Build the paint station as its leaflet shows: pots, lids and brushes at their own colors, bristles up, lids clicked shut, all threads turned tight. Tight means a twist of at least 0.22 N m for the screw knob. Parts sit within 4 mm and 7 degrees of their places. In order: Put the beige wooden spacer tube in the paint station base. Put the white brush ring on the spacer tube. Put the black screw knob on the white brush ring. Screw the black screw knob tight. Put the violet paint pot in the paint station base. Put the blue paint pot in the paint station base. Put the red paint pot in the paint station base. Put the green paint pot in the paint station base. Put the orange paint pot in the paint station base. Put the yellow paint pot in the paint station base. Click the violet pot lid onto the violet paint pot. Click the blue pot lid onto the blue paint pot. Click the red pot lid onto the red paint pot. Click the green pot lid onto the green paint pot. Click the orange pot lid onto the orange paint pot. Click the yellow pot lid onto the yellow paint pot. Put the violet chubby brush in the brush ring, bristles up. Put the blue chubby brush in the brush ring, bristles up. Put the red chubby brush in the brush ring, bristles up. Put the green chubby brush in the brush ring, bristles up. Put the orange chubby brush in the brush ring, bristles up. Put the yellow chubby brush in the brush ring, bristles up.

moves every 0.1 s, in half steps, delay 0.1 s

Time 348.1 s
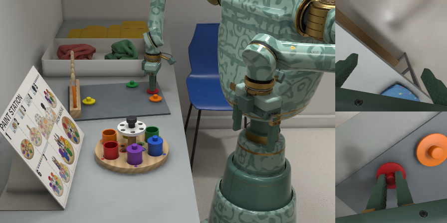C526 R487707711499600501480501402016e500588743 L553647502500600499554500416110e625592501

R500472500
R498444494
R487426474499502498500
R476424447499504498500
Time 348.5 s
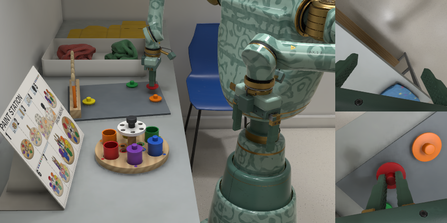C526 R487699710499600501480500402016e499582742 L553647502500600499554500416110e625592501

R466432428500508500500
R460446417500512500500
R457458409499514498500
R455464408499514498500
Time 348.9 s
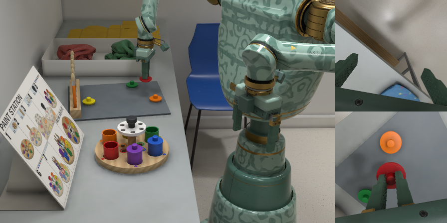C526 R479686694499600501473501404016e498577739 L553647502500600499554500416110e625592501

R459470415500514500500e522672521
R463476424498512501500e524692499
R466480418500510503500
R464482406501512502500
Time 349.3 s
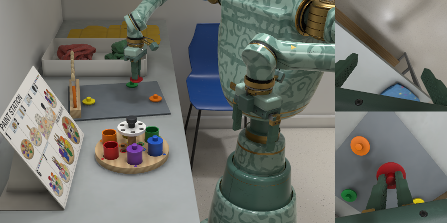C526 R471681677500600500465500406016e501606742 L553647503500600499554500416110e625592501

R463484394501512502500
R466486392498512501500
R472490393498512501500
R474494393498512501500e457542394
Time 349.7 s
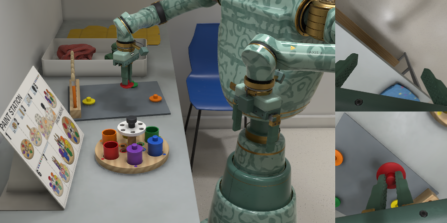C526 R464678655500600500456501410016e493628724 L553647502500600499554500416110e625592501

R477496393500514503500e464534393
R482496392498514501500e470522394
R483496391498514501500e474512393
R489496392498512501500e480506394
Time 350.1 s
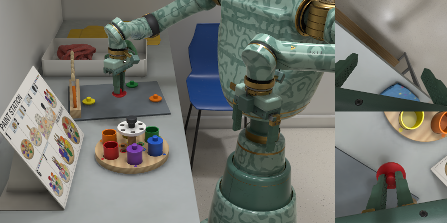C526 R459677633500600501448501415016e484635702 L553647502500600499554500416110e625592501

R492494392500512500500e486500394
R493492391498514501500e492496392
R497490390498514501500e497492393
R502490392498514501500e504486395
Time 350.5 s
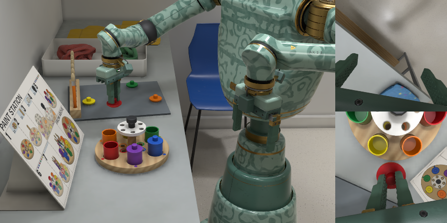C526 R457675610500600501440501420016e481635679 L553647502500600499554500416110e625592501

R504492392498514501500e511482395
R504496392498516501500e520478393
R503514401498514501500e529482398
R502540415498510501500e538490409
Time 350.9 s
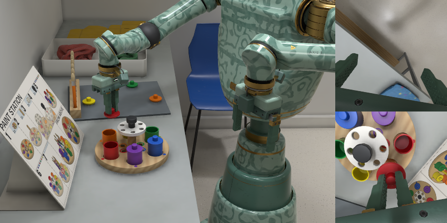C526 R457674587500600501432501427016e483631656 L553647502500600499554500416110e625592501

R503560442
R502570473
R499558496
R498532504
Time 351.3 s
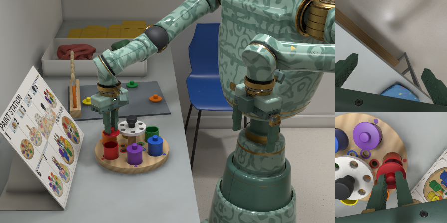C526 R457686577500600501430501429016e490629641 L553647502500600499554500416110e625592501

hold
hold
hold
R497514502502500499500
R497528502503500500500
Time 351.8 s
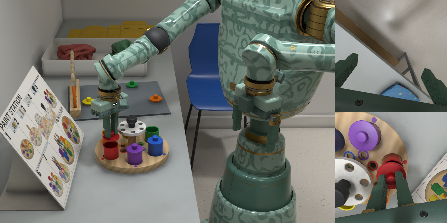C526 R457688577500600500430500429016e490630641 L553647502500600499554500416110e625592501

R497528500
R500520500
R498514501
R500514503
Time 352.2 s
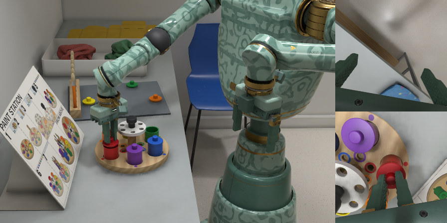C526 R457693577499600502430501429016e492630639 L553647502500600499554500416110e625592501

R500514500
R503516500
R501518502
hold
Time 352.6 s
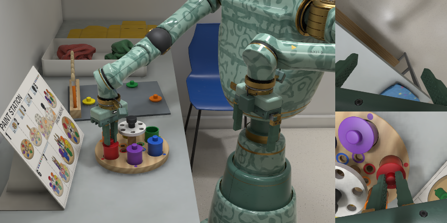C526 R457695577499600502430501429016e492630639 L553647503500600499554500416110e625592501

hold
R501508502
R501500502
R501490502
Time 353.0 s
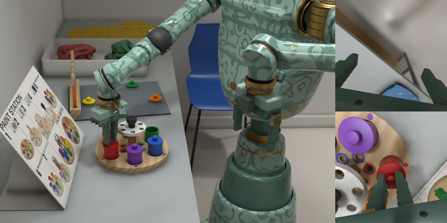C526 R457695577499600502430501429016e492630639 L553647502500600499554500416110e625592501

R501484502
R501486502
hold
R500498500
